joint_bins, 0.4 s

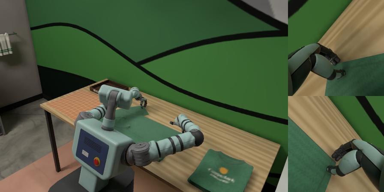R joints 107 62 -92 91 -134 62 -130, 686 -189 14, 3 0 -100, 100 1 3, 24, tips 12 21 104, 18 57 105, 3 58 105. L joints 84 41 -30 46 67 -75 34, 793 291 14, 3 0 -100, -100 0 -3, 24, tips 13 -21 105, 18 -57 105, 3 -58 105. Torso joints 109. Base. Camera -587 -801 1020, 70 55 -45, 63 -78 3

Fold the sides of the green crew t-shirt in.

127 127 128 125 129 127 127 74 128 128 128 128 127 128 128 127 128 129 126 128 123 127 131 125 71 128 127 128 128 129 128 128 129 128 128 128 128 128
